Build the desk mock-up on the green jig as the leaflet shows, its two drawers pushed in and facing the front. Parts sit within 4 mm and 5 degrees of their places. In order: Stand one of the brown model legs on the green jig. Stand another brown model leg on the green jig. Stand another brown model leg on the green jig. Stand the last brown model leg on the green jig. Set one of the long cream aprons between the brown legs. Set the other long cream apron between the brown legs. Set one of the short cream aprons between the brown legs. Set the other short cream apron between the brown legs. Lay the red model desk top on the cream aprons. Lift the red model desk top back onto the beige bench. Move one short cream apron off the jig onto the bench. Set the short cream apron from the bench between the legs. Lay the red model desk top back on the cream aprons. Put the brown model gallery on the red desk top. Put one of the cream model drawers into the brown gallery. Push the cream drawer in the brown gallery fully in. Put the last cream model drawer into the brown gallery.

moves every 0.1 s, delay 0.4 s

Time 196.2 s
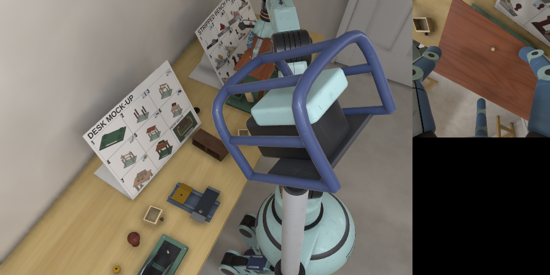C553 R551735526494599487546514588142t500411642i575544643m424543643e557664447

Rt500499499
hold
hold
hold
R500504500
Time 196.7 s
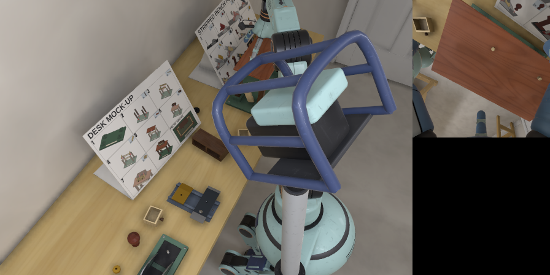C553 R551735526494599487546514588142t500402637i584549637m416548637e557664447

R499507499499500501500
R499509499
R499509499499500501500
R499509499498500501500
R499508499
R499508499499500500500
